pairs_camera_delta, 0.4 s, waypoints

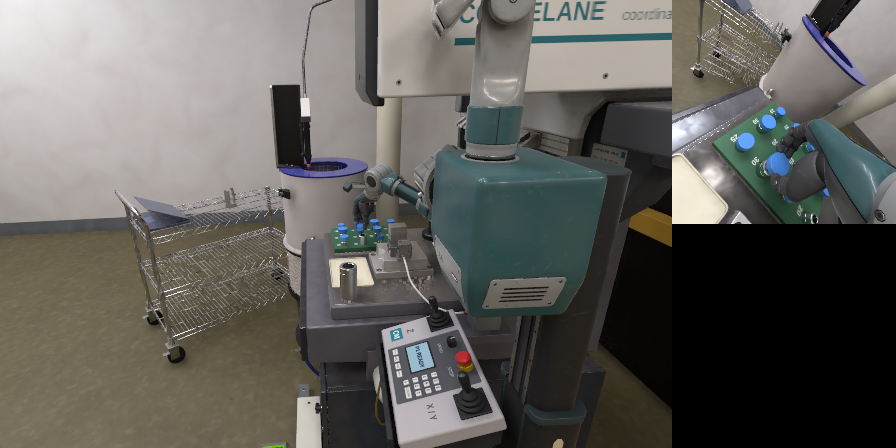R 94 0 1398, 3 94 35, -33 -32 89, 29, tips 15 25 124, 24 70 125, 6 69 125, -10 43 56, -22 42 51. Base. Camera 610, -3 -93 -36

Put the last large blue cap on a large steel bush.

position x=+1 y=+0 z=+3 rotation rx=+0.2 ry=+0.1 rz=+0.2 grip=-15 thumb thumb_x=+0 thumb_y=+12 thumb_z=-3 index index_x=-1 index_y=-5 index_z=-1 middle middle_x=+0 middle_y=-6 middle_z=-2 ring ring_x=+0 ring_y=+0 ring_z=+0 little little_x=+1 little_y=-1 little_z=+1 | base forward=+0 left=+0 turn_left=+0.0
